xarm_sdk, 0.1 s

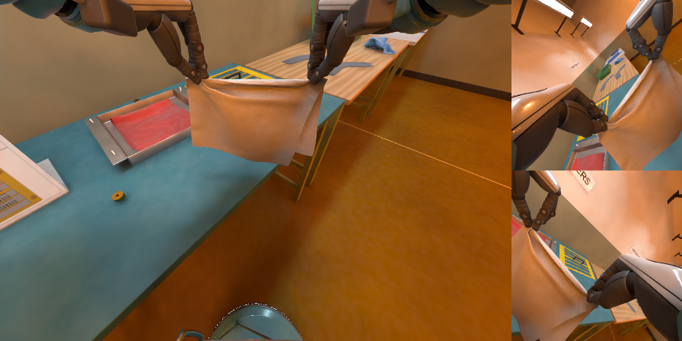R 506 -97 267, 37 10 -93, 89 25 38, 0, tips 14 38 125, 19 46 124, 4 48 125. L 507 99 267, 35 -14 -93, -86 35 -38, 0, tips 15 -39 125, 25 -48 125, 4 -49 125. Base. Head 0 50. Camera 196 1 379, 64 0 -76, 0 -100 0
right.set_servo_cartesian([506.1, -97.5, 267.2, 157.7, 0.1, 105.4])
right.set_gripper_position(0)
right.move_thumb(13.9, 38.2, 124.8)
right.move_index(18.7, 46.1, 124.1)
right.move_middle(3.7, 48.1, 125.5)
left.set_servo_cartesian([507.0, 99.4, 266.7, -157.8, -0.1, -112.1])
left.set_gripper_position(0)
left.move_thumb(15.4, -38.8, 125.0)
left.move_index(25.2, -48.1, 125.1)
left.move_middle(4.2, -49.3, 124.8)
base.move(0.0, 0.0, 0.0)
head.move(0.0, 49.9)

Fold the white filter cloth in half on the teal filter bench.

right.set_servo_cartesian([507.5, -98.5, 266.9, 157.9, 0.1, 105.1])
right.move_thumb(16.9, 58.2, 117.3)
right.move_index(19.2, 36.2, 120.0)
right.move_middle(4.5, 42.2, 122.3)
left.set_servo_cartesian([508.0, 99.5, 265.7, -158.0, 0.0, -112.2])
left.move_thumb(16.8, -60.2, 116.1)
left.move_index(19.8, -35.8, 119.1)
left.move_middle(4.7, -43.9, 122.0)
base.move(8.9, -7.8, 1.9)
head.move(-0.1, 49.9)
